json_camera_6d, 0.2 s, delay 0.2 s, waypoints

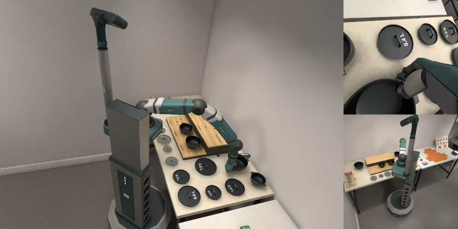R 419 377 1468, 35 44 83, -62 77 -15, 2, tips 16 37 122, 24 54 126, 6 54 125. Base. Camera 1151, 7 -82 -57
{"arm": {"position": [0.419, 0.377, 1.468], "rotation": [0.701, 0.464, -0.542, -0.622, 0.770, -0.145], "gripper": 0.002, "thumb": [0.016, 0.037, 0.122], "index": [0.024, 0.054, 0.126], "middle": [0.006, 0.054, 0.125]}, "base": [0.000, 0.000, 0.000]}

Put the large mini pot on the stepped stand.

{"arm": {"position": [0.420, 0.372, 1.465], "rotation": [0.705, 0.446, -0.551, -0.606, 0.782, -0.144], "gripper": 0.000, "thumb": [0.016, 0.046, 0.119], "index": [0.021, 0.042, 0.121], "middle": [0.005, 0.046, 0.120]}, "base": [0.000, 0.000, 0.000]}
